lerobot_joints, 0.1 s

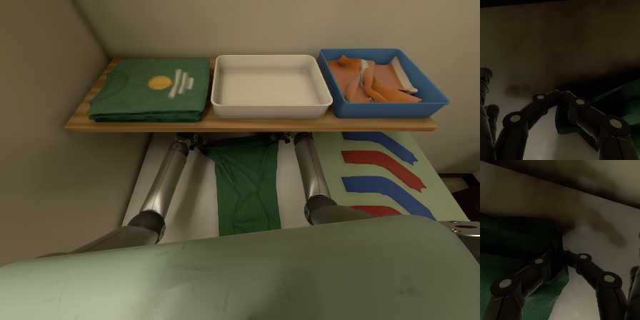R joints 20 5 6 74 -19 -64 87, 687 -274 785, 48 5 -87, 24 -97 8, 0, tips 0 -9 146, 23 87 141, 0 7 148, -23 87 141. L joints 21 4 -16 75 -4 -65 97, 688 156 791, 49 -1 -87, -21 -97 -11, 0, tips 0 7 144, 23 -78 145, 0 -4 148, -23 -78 146. Torso joints 801. Base. Head -6 59. Camera 123 -8 1512, 51 -6 -86, -11 -99 0
{"right_j1.pos": 19.5, "right_j2.pos": 4.6, "right_j3.pos": 5.9, "right_j4.pos": 73.7, "right_j5.pos": -19.1, "right_j6.pos": -63.5, "right_j7.pos": 87.4, "right_grip.pos": 0, "right_thumb_x.pos": 0.0, "right_thumb_y.pos": -9.4, "right_thumb_z.pos": 146.0, "right_index_x.pos": 23.0, "right_index_y.pos": 87.3, "right_index_z.pos": 140.8, "right_middle_x.pos": 0.0, "right_middle_y.pos": 7.2, "right_middle_z.pos": 147.6, "right_ring_x.pos": -23.0, "right_ring_y.pos": 86.7, "right_ring_z.pos": 141.3, "left_j1.pos": 21.0, "left_j2.pos": 3.8, "left_j3.pos": -16.1, "left_j4.pos": 74.7, "left_j5.pos": -4.3, "left_j6.pos": -65.3, "left_j7.pos": 96.7, "left_grip.pos": 0, "left_thumb_x.pos": 0.0, "left_thumb_y.pos": 7.3, "left_thumb_z.pos": 143.9, "left_index_x.pos": 23.0, "left_index_y.pos": -77.8, "left_index_z.pos": 145.3, "left_middle_x.pos": 0.0, "left_middle_y.pos": -3.8, "left_middle_z.pos": 148.3, "left_ring_x.pos": -23.0, "left_ring_y.pos": -77.5, "left_ring_z.pos": 145.5, "t1.pos": 800.7, "forward.pos": 0.0, "left.pos": 0.0, "turn_left.pos": 0.0, "pan.pos": -6.3, "tilt.pos": 58.8}

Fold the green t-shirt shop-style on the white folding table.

{"right_j1.pos": 19.2, "right_j2.pos": 4.7, "right_j3.pos": 6.0, "right_j4.pos": 75.6, "right_j5.pos": -19.5, "right_j6.pos": -64.3, "right_j7.pos": 87.2, "right_grip.pos": 0, "right_thumb_x.pos": 0.0, "right_thumb_y.pos": 25.2, "right_thumb_z.pos": 122.3, "right_index_x.pos": 23.0, "right_index_y.pos": 83.5, "right_index_z.pos": 142.6, "right_middle_x.pos": 0.0, "right_middle_y.pos": -41.1, "right_middle_z.pos": 107.2, "right_ring_x.pos": -23.0, "right_ring_y.pos": 84.1, "right_ring_z.pos": 143.0, "left_j1.pos": 20.0, "left_j2.pos": 4.2, "left_j3.pos": -15.8, "left_j4.pos": 77.5, "left_j5.pos": -4.3, "left_j6.pos": -66.2, "left_j7.pos": 96.6, "left_grip.pos": 0, "left_thumb_x.pos": 0.0, "left_thumb_y.pos": -6.3, "left_thumb_z.pos": 137.4, "left_index_x.pos": 23.0, "left_index_y.pos": -77.4, "left_index_z.pos": 144.7, "left_middle_x.pos": 0.0, "left_middle_y.pos": 23.5, "left_middle_z.pos": 131.8, "left_ring_x.pos": -23.0, "left_ring_y.pos": -76.7, "left_ring_z.pos": 145.5, "t1.pos": 800.7, "forward.pos": 0.1, "left.pos": 0.0, "turn_left.pos": 0.0, "pan.pos": -6.3, "tilt.pos": 58.8}
